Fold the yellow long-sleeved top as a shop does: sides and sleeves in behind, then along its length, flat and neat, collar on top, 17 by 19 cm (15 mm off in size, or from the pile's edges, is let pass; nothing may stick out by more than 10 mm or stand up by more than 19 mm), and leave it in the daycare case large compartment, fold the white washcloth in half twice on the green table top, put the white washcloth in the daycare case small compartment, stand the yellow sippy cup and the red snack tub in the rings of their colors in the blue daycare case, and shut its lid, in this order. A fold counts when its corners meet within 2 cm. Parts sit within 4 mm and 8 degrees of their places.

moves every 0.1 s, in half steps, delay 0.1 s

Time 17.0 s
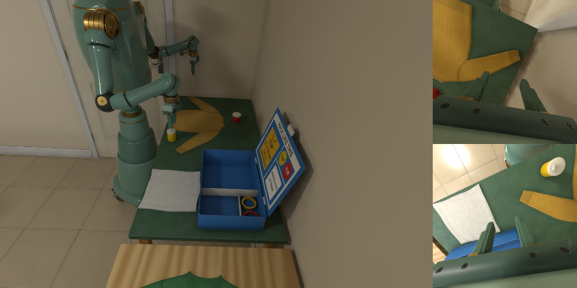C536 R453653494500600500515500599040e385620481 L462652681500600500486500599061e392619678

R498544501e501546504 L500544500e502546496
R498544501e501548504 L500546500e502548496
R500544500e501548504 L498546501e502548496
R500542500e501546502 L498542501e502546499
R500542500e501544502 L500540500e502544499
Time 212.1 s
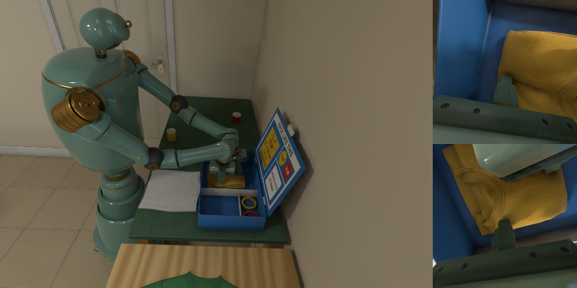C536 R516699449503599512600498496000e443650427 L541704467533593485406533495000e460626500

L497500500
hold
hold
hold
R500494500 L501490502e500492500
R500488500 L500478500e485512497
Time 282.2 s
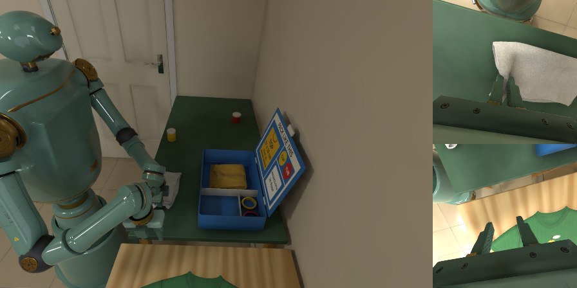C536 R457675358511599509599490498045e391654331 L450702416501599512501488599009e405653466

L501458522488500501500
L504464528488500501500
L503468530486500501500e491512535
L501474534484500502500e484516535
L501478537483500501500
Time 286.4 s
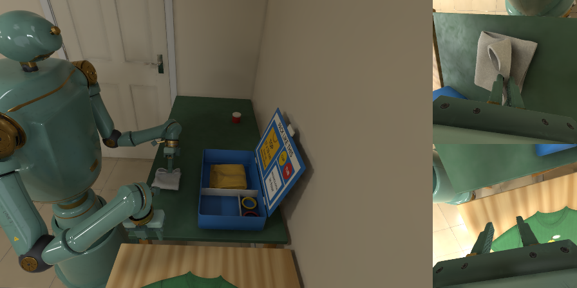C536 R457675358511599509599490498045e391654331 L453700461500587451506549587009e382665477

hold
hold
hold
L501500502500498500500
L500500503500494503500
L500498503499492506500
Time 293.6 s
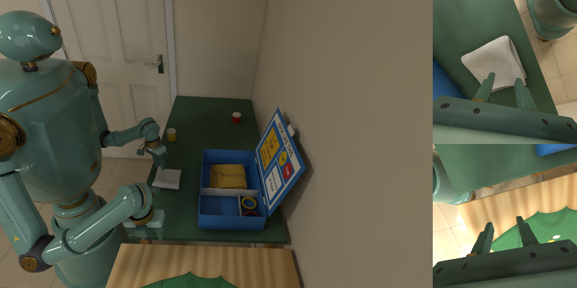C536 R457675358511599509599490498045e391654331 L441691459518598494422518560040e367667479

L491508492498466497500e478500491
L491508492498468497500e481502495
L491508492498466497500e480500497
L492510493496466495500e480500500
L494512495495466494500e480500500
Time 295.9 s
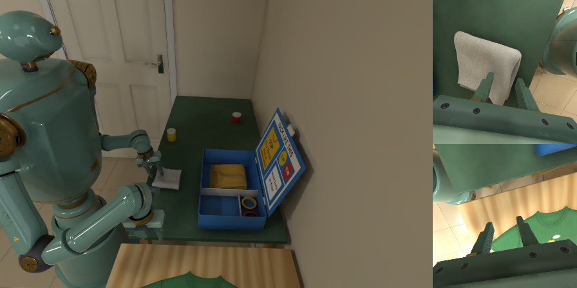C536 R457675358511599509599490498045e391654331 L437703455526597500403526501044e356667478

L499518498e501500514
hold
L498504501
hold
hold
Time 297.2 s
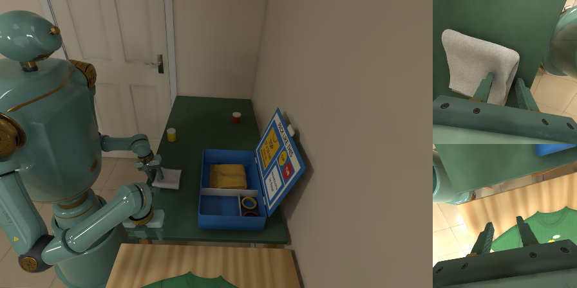C536 R457675358511599509599489498045e391654331 L437706455526597500403526501044e356667479

L503504500500500500495
hold
L503504500500500500495
L503504500
L503504500500500500494
L504502499
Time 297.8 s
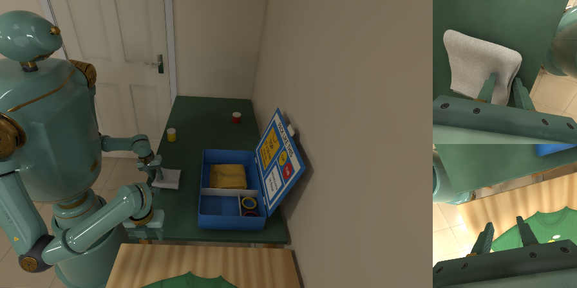C536 R457675358511599509599490498045e391654331 L438706455527596500404527501029e356667479

L503504500500500503496
L503504500
L503504500500500500494
L503504500500500500500
L503506500501500502495
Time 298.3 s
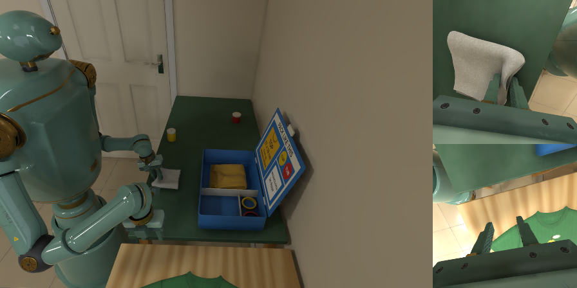C536 R457675358511599509599490498045e391654331 L439706455527596500404527501020e357667479

hold
L503504500498500501494
hold
L503506500501500502494
L504504502
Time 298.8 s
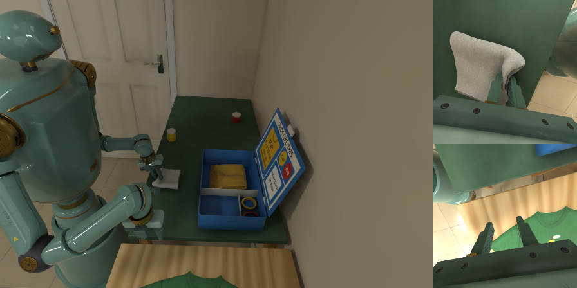C536 R457675358511599509599489498045e391654331 L440706455526596499404526501012e358667478

L506506501
L506506501
L504504502500500500494
L503504500500500500494
L503504500500500500495
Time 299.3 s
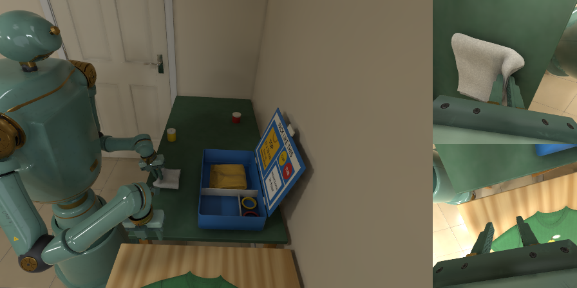C536 R457675358511599509599489498045e391654331 L441706455526597500403526501010e359667478

L503504500500500500495
L501506502500502500495
L501504502
L501504502500500500500
hold
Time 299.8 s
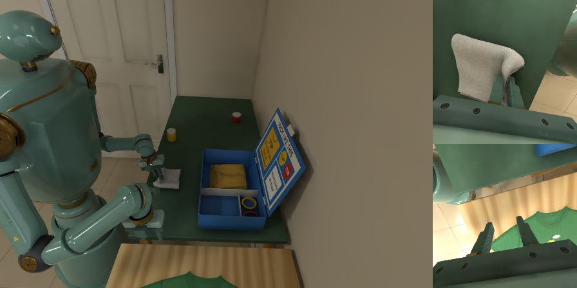C536 R457674358511599509599489498045e391654331 L441705455526597500403526501009e360667478

hold
hold
L501492502
L506476501
L511456501500504500500
L516440498500506500500
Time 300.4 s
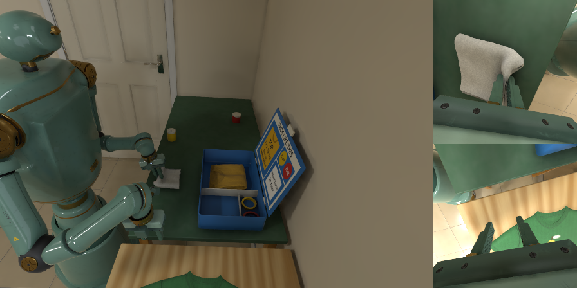C536 R457675358511599509599490498045e391654331 L442702455526597500403526501009e362668479

L519430495500512500500e558498529
L522430493500516500500e571496536
L527432492500518500500e576490537
L528438491500520500500e577486534
L525448491500524500500
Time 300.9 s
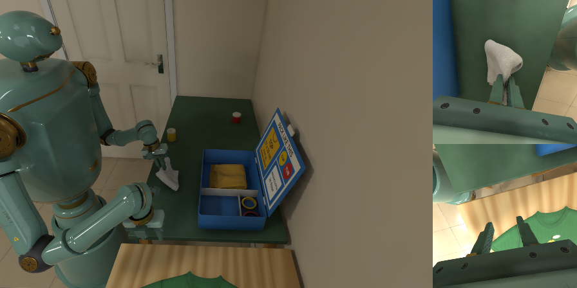C536 R457674358511599509599489498045e391654331 L448684453526597497405526514009e379666487

L523456490499526498500
L522462486499528498500
L521464484500530497500
L519468483500532497500
L518470481500532497500
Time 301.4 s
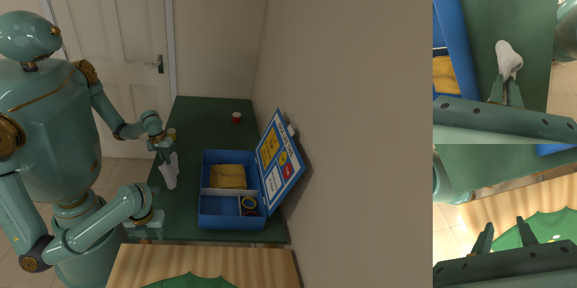C536 R457675358511599509599490498045e391654331 L453674450526596491410527535009e392661492

L519472478500532497500
L517472477501530494500
L516474475501530494500
L515476473500532497500
L515480473500532497500
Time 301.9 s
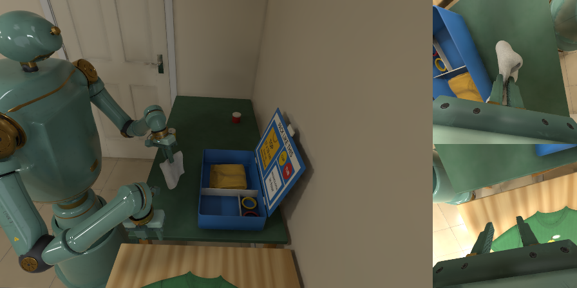C536 R457675358511599509599490498045e391654331 L458668444525596485424529558009e401657491

L516480475500530497500
L516480475500530497500
L516480475500532497500
L516482475500530497500e526482495
L516482475502530496500
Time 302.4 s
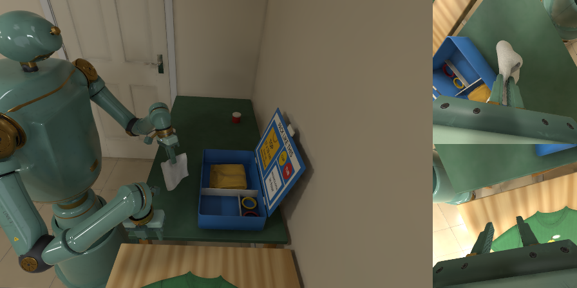C536 R457675358511599509599490498045e391654331 L463663437522595479443530577009e409653489

L517484477502530496500
L516484475502532499500
L516484475502532499500
L516484475502530496500
L518486474502530496500
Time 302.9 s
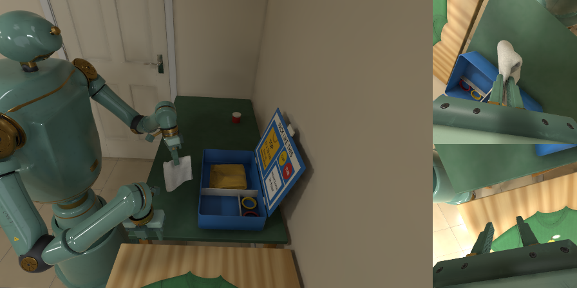C536 R457675358511599509599490498045e391654331 L467659431517596476466528590009e416647485

L516486472502530499500e518482471
L516486472502530499500e514484466
L516488475502530496500e512486466
L515490476502530496500e510486467
L513492477502526499500e508486468
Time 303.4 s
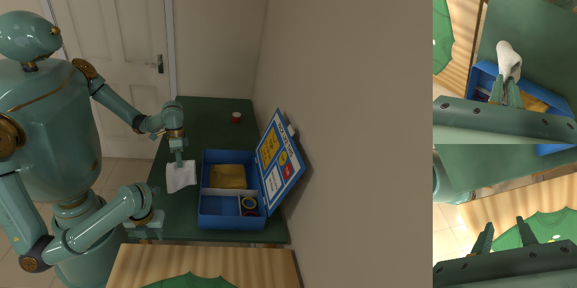C536 R457675358511599509599490498045e391654331 L472656424512596474491527596009e420643477

L511494481502520499500
L506498488502514499500
L502498493
hold
L500498500499502498500
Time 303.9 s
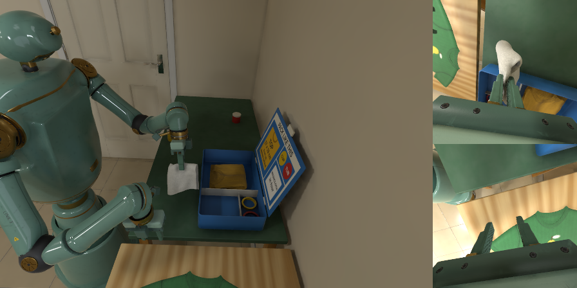C536 R457675358511599509599490498045e391654331 L474655420509596474504526597009e421640474

hold
hold
hold
hold
hold
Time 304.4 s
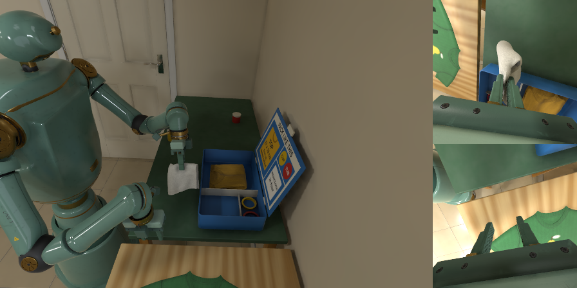C536 R457675358511599509599490498045e391654331 L474655420510596474504526596009e421641474

hold
hold
hold
hold
hold
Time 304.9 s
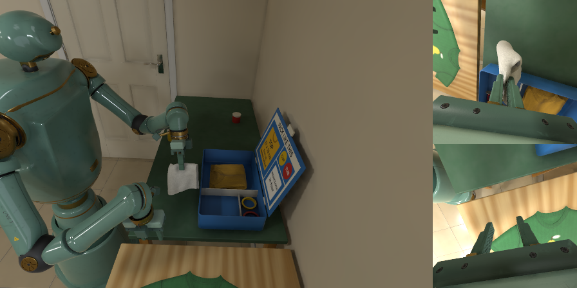C536 R457675358511599509599490498045e391654331 L474655420510596474504526596009e421641474

hold
hold
hold
L500490493
L503482485
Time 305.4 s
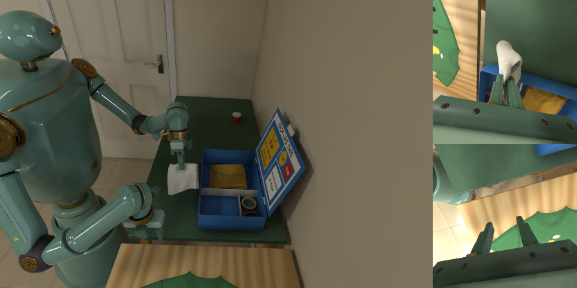C536 R457675358511599509599490498045e391654331 L474655420510596474504526596009e421640474

L509476475
L514476469
L523482467
L528488471500500497500
L532494476
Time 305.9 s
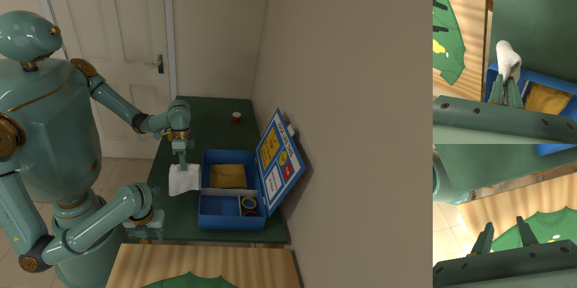C536 R457675358511599509599490498045e391654331 L478650413509596474504526597009e424634466

L533496480
L526498485
L520498490
hold
L503498498
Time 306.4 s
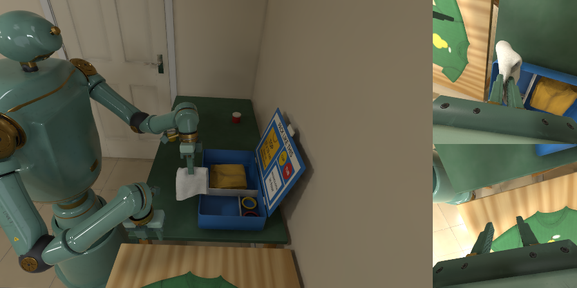C536 R457675358511599509599490498045e391654331 L485650409510596474504526597009e425629460

L500498500
hold
hold
hold
B502500500
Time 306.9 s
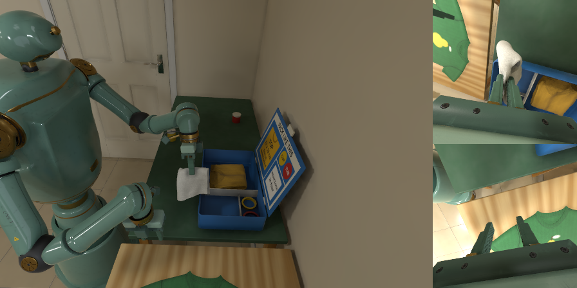C536 R457675358511599509599490498045e391654331 L485649409510596474504526597009e425629460

B506500500
B511499500
B516499500
B520500500
B523500500
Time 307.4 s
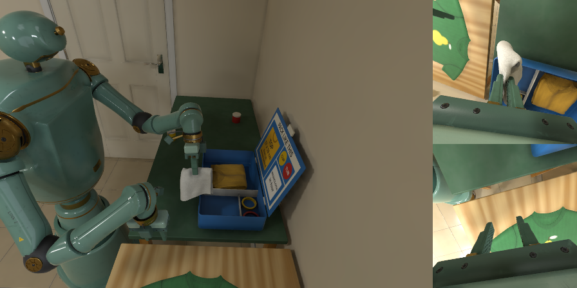C536 R462675358511599509599489498045e397654331 L490649409510596474504526597009e432629460

B525500500
B526500499
B525500499
B525499500
B522499500
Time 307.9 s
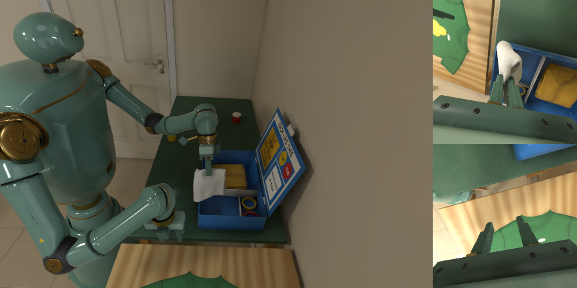C536 R475675358511599509599490498045e410654330 L503650408510596474504526597009e445629459

B519500500
B515500500
B511500500
B506500500
hold
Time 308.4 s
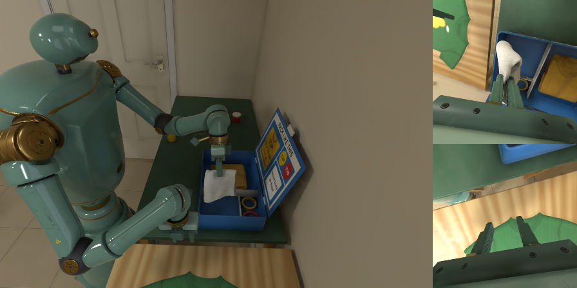C536 R483675357510599509599490498045e417654330 L511650408510596474504526597009e452629459

hold
hold
hold
hold
hold
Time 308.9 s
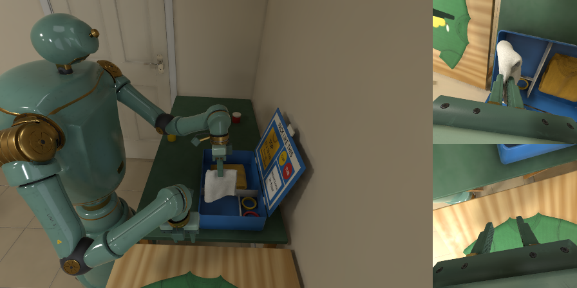C536 R483675357511599509599490498045e417654330 L511650408510596474504526597009e452629459

hold
hold
hold
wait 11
L501506494499502498500
L502514486497502500500
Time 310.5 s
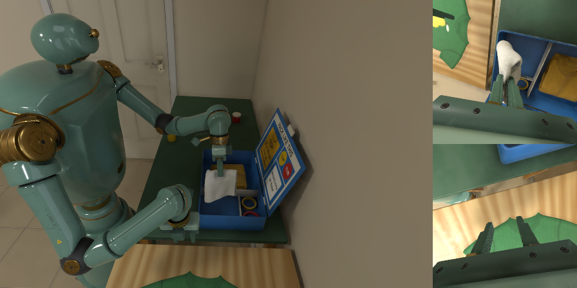C536 R483675357511599509599490498045e417654330 L511650408510596474504526596009e452629459

L504524479494502499500
L505532474493502498500
L505538474492502496500
L505538474
L503538478493502498500
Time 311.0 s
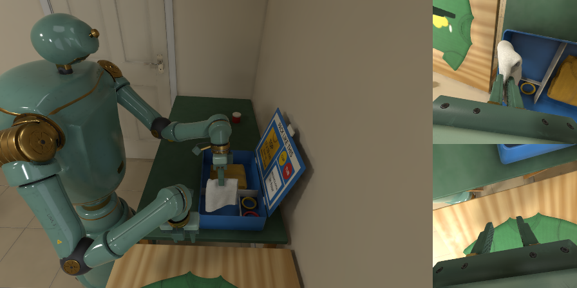C536 R483675357511599509599490498045e417654330 L513659402511595469505531595009e448631453

L501538479492502496500
L501540479492500496500
L501542479495500496500e488510491
L499540476e495504496
L499540476e499500498
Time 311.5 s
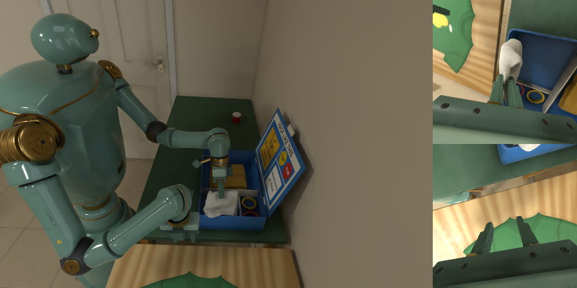C536 R483675357511599509599490498045e417654330 L513669396512593465507534594009e444633449

L499540478e499500498
L499540488e500502503
L500532507498500501500
L501522524500500503500
L500514540501500504500
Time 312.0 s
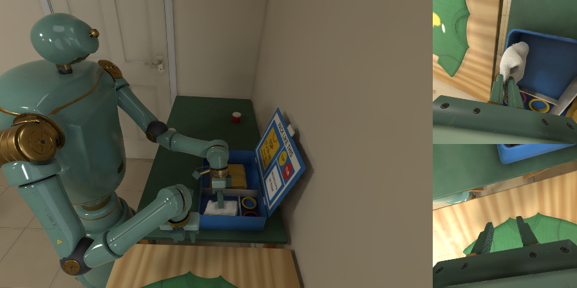C536 R483675357511599509599490498045e417654330 L513678395511593465506535594009e444634451

L503508546502500506500
L503508546502500506500
L502510539502502506500
L501510527502502506500
L502506519e502500499
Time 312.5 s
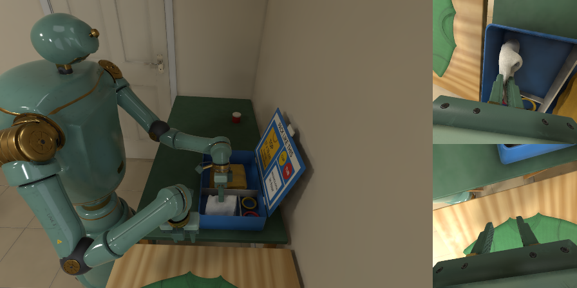C536 R483675357511599509599490498045e417654330 L514681405506594467504533594009e446635456

L500502510
hold
hold
L500500500500500500500
hold
hold
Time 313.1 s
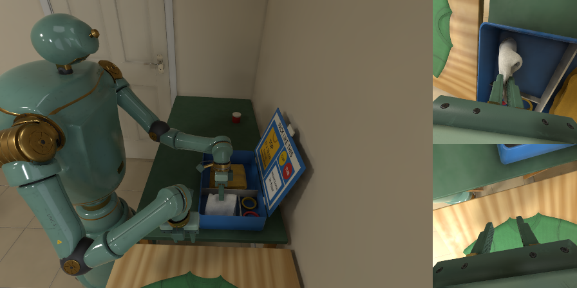C536 R483675357511599509599490498045e417654330 L514682407506594467504532595009e445636455

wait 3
L499502506500500500500
L499504511501500502500
L499508518502500503500
L501512522502500503500
L501516524505500504500
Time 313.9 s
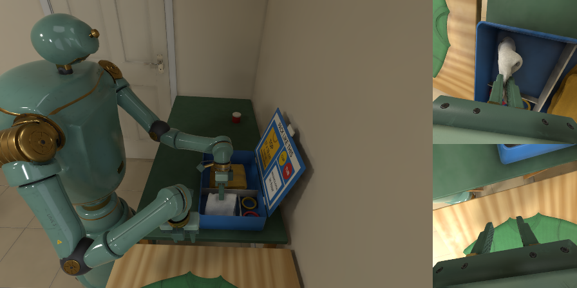C536 R483675357511599509599490498045e417654330 L514683409505595469503531595009e446636457

L501516522505500504500
L501516522
L500518520502500503500
L500520520502500503500
L501520517504500502500e502494496
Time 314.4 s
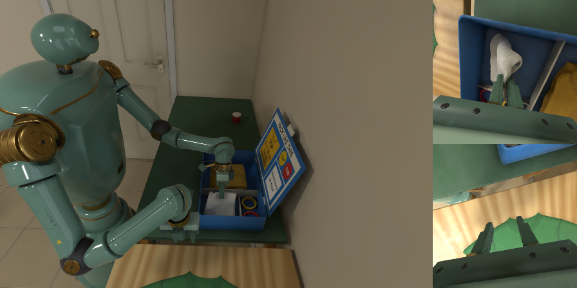C536 R483675357511599509599490498045e417654330 L515688415502596471502529596009e447636458

L501520514504500502500e501494494
L499518511504500502500
L500514510
L500510507503500500500
hold
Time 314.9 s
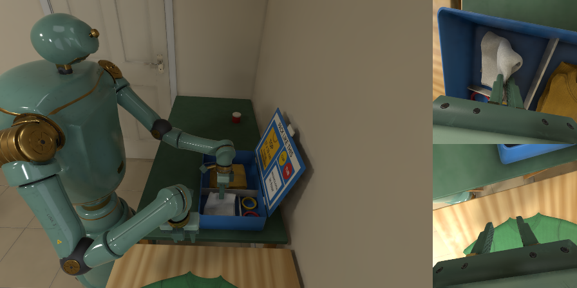C536 R483675357511599509599490498045e417654330 L515693418500596474502526596009e447635458

hold
hold
L496500501
L491500502
L487500503
L487498503
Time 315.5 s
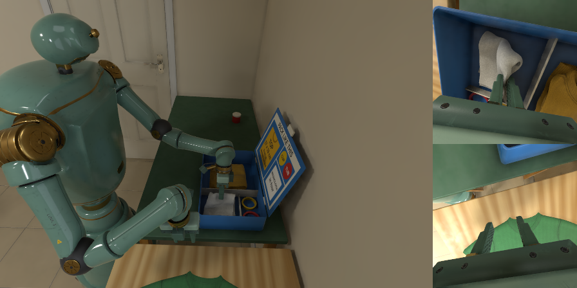C536 R483675357511599509599490498045e417654330 L514693418500597474501526597009e446637458

L484500502
L484498502
L484500505
L487498503
L490500503
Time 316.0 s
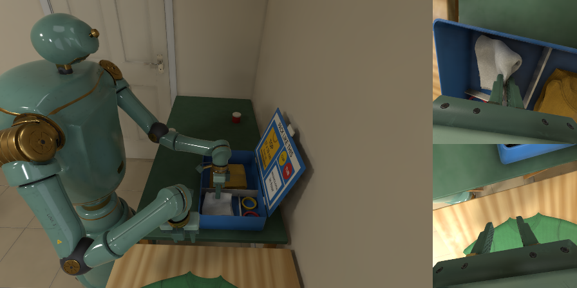C536 R483675357511599509599490498045e417654330 L510693419500597474501526597009e442642459

L493498500
hold
hold
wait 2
L500504503
L501506504
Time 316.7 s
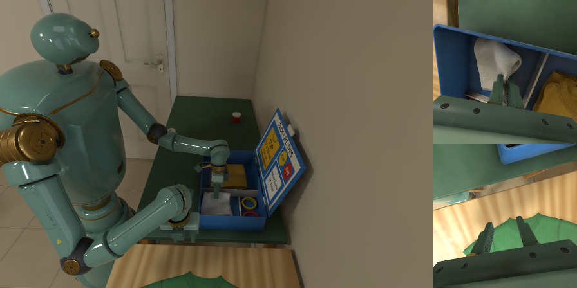C536 R483675357511599509599490498045e417654330 L509693419500597474501526597009e441642460

L504512505
L504514505
L504514505
L504514505
L504516505
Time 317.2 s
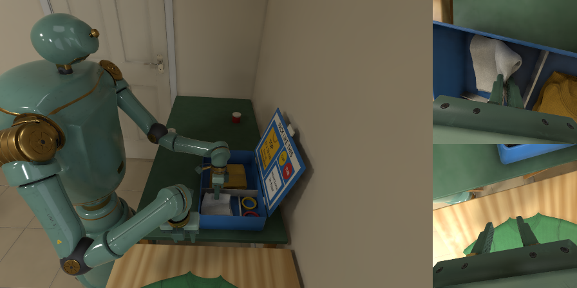C536 R483675357511599509599490498045e417654330 L510697420500597474501526597009e442642460

L504516505
L504516505
L504514505
L504514505
L502514503
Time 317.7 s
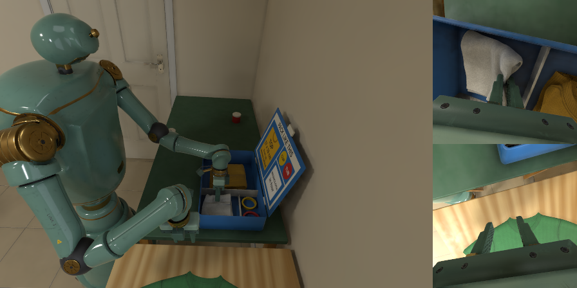C536 R483675357511599509599490498045e417654330 L511701421500597474502526597009e443640459

L501510502
L500506503500500500500
hold
hold
L500502500
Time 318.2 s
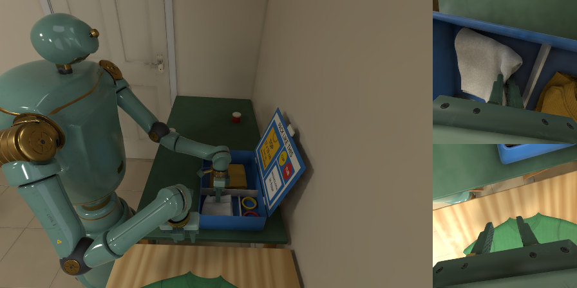C536 R483675357511599509599490498045e417654330 L512703422500596474502526596009e444640459

hold
L500500500
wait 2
L503500500500498500500
L506502501500494500500
L508502501501490502500
